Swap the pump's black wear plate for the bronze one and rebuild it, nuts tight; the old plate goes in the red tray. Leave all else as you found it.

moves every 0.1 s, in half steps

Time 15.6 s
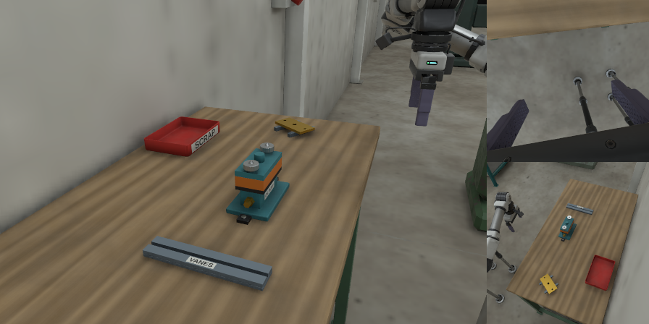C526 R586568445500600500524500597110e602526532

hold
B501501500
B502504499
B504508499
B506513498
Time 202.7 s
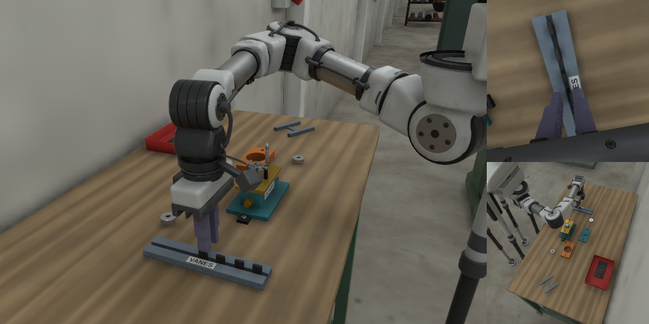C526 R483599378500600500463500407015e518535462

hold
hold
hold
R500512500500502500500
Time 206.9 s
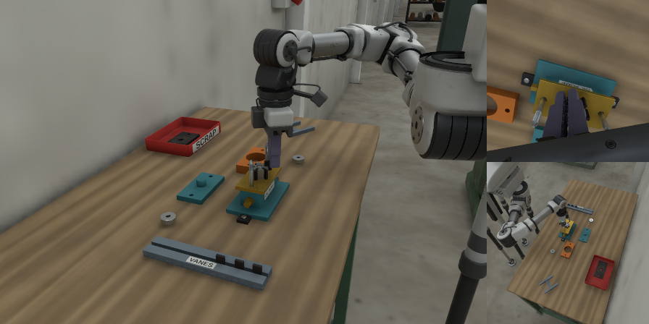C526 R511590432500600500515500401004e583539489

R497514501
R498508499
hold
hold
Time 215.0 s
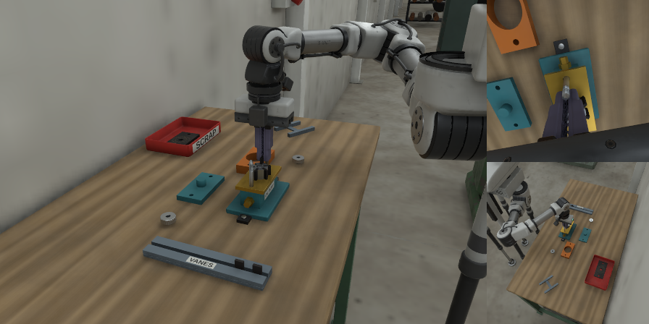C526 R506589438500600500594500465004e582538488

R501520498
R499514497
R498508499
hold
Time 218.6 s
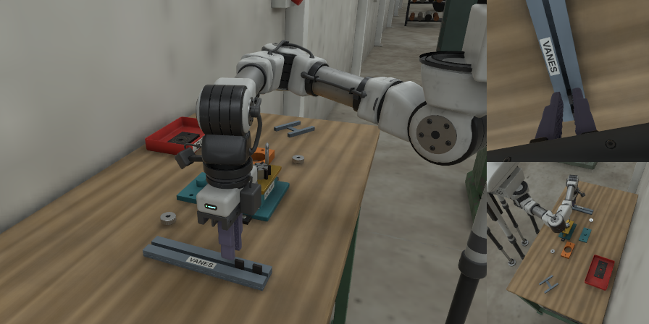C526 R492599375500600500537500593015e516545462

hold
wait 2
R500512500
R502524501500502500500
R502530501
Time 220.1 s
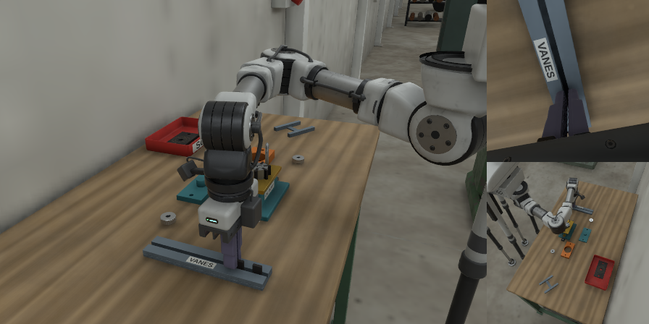C526 R493605375500600500538500592004e516547463

hold
R500488500
R500468500
R501442503
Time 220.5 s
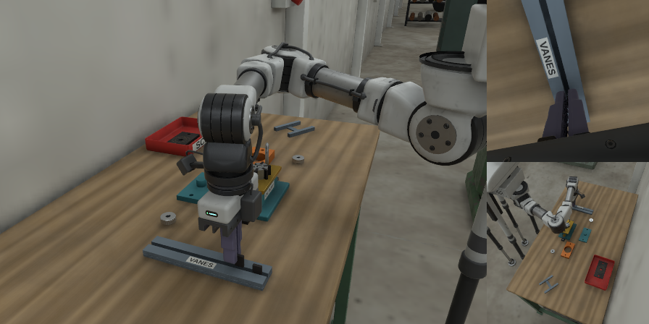C526 R493601375500600500538500592004e516546463

R500418509
R503408528500502500500
R505410553500506500500
R509428578500514500500
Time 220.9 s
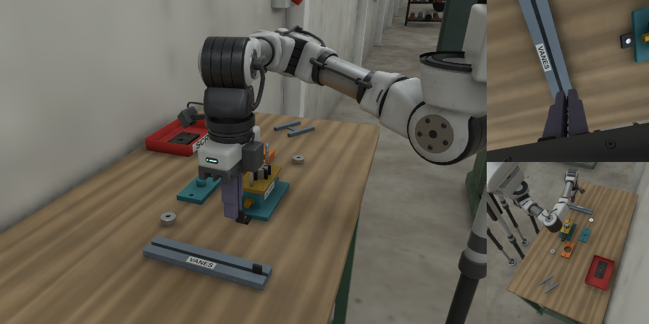C526 R493583382499600500541500591004e521538466

R511452599500526500500e595462562
R512474610501532498500e609466564
R512484615501530498500e609486560
R512490615500526500500
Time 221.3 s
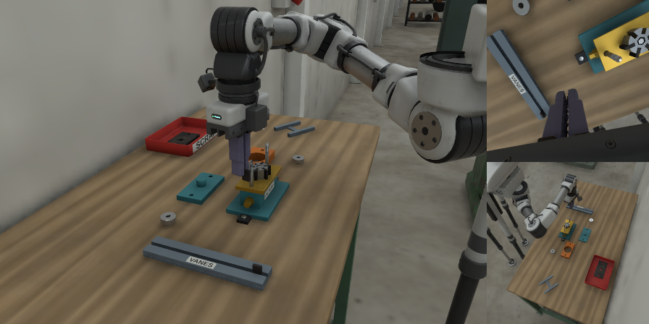C526 R496577404500600500558500581004e542533478

R510492616500526500500e608496542
R511492617500526500500e612478528
R512490615503526499500e606482523
R511504603502524501500
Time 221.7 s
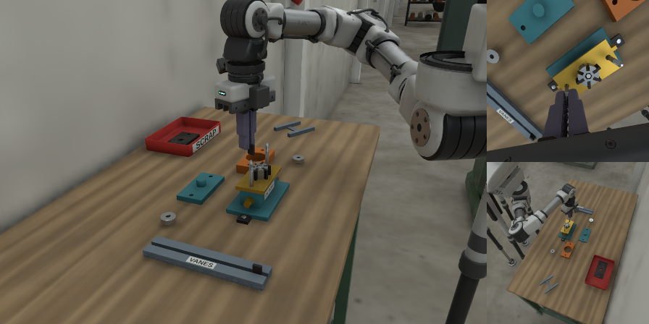C526 R498576428500600500572500569004e564532485

R507530582500518500500
R504546554500512500500
R502546525
R499532506
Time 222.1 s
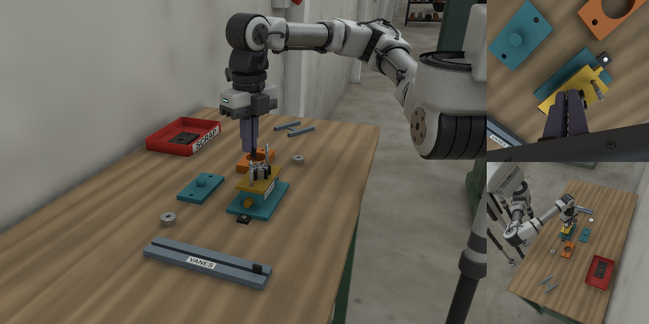C526 R499584437500600500577500564004e573538488

hold
hold
hold
hold
R500506500
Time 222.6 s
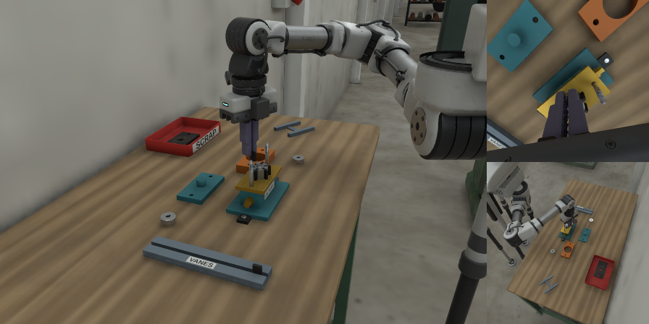C526 R499585437500600500577500564004e573538488

R502512501
R502516501
R500518500
R500520500
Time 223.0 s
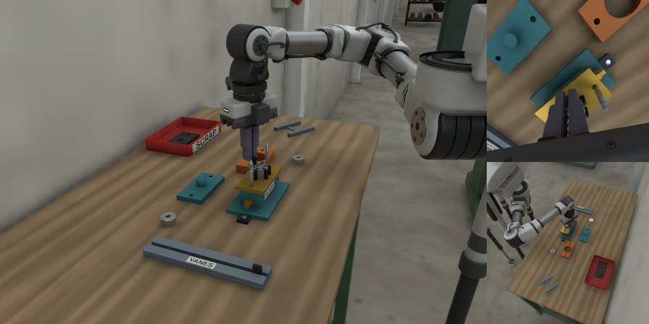C526 R499588437500600500577500564004e573540489

R500522500
R501520498
R501514498
R501508498
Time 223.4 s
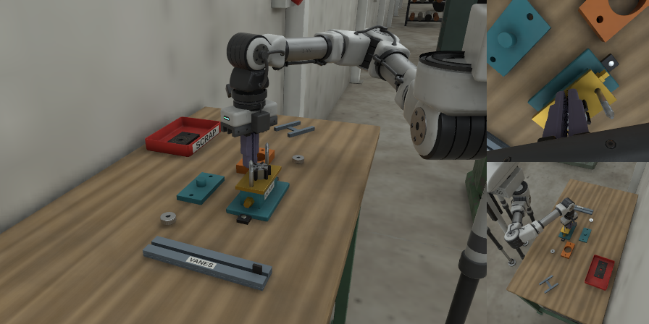C526 R499592437500600500577500564004e573542489

hold
hold
R500500500501500498511
hold
hold
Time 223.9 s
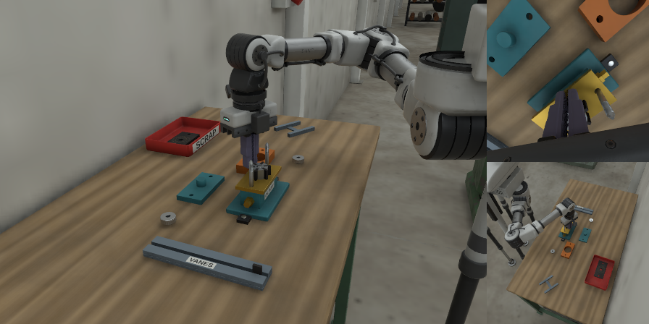C526 R499592437500600500577500564006e573542489

hold
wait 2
R500496500
R501478498
R500454496
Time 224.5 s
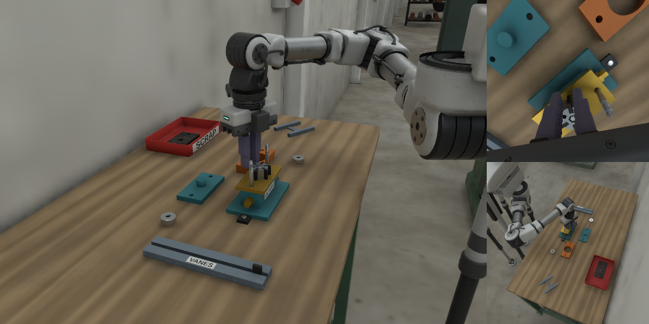C526 R499590437500600500577500564015e573541489

R502432477
R501426452500496500500
R501446419500484500500
R500476397500472500500
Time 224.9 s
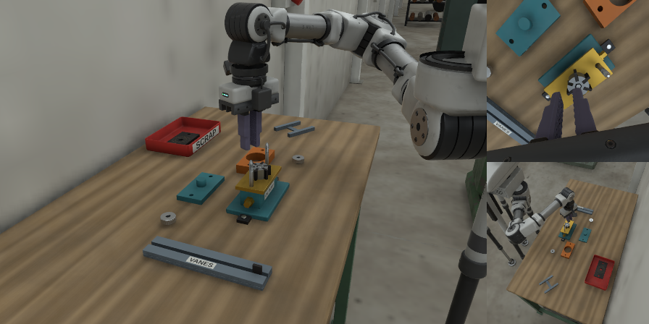C526 R499577428500600500574500567015e567533486

R499494384500468500500
R499500384500472500500
R501500384498474499500
R502502383498474499500
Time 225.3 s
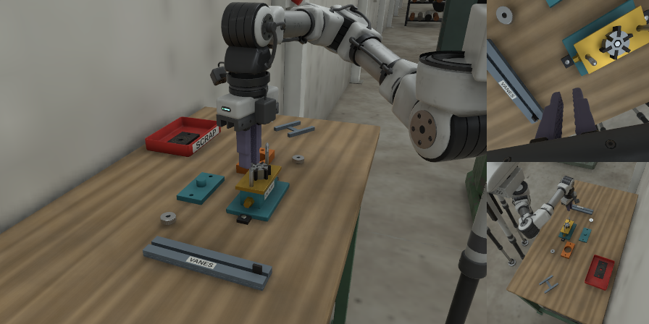C526 R499577407500600501561499579015e548528480

R502506383498470499500
R500514386499468502500e406480436
R501534395499474502500
R500558408500480500500
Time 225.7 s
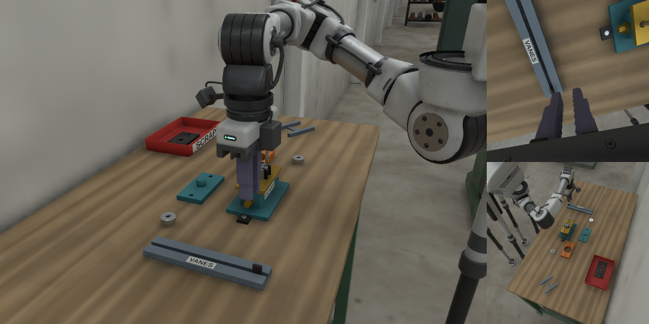C526 R500580382500600501541499591015e529525467

R501580435
R499586462498496499500
R500574485
R498552495
